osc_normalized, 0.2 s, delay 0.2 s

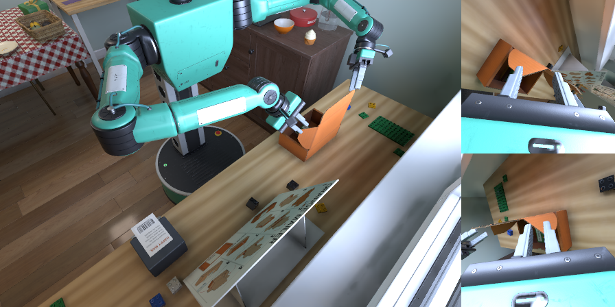R 609 52 223, 34 58 -74, -2 -78 -63, 18. L 598 372 215, 38 -60 -70, 45 -55 71, 50. Base. Camera 921 -489 804, -50 40 -77, 64 77 -2

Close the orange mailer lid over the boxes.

[0.020, 0.089, -0.139, 0.014, -0.006, 0.140, 1.00, 0.009, 0.054, -0.018, -0.123, 0.170, 0.085, 0.08, 0.000, 0.000, 0.000]
